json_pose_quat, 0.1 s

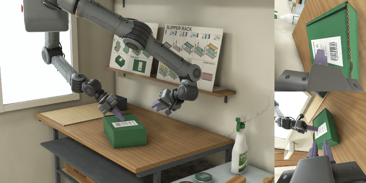R 463 -122 208, -43 78 -47, 79 6 -61, 18. L 338 44 111, 65 -27 -71, -65 27 -71, 0. Base. Camera -10 -1869 695, 21 95 -23, 98 -22 0
{"right": {"position": [0.463, -0.122, 0.208], "rotation": [0.511, -0.680, -0.520, -0.078], "gripper": 0.018}, "left": {"position": [0.338, 0.044, 0.111], "rotation": [0.213, -0.511, 0.769, -0.318], "gripper": 0.000}, "base": [0.000, 0.000, 0.000]}

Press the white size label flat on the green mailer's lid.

{"right": {"rotation": [0.512, -0.680, -0.519, -0.079]}, "left": {"position": [0.346, 0.044, 0.097], "rotation": [0.212, -0.511, 0.769, -0.319]}}
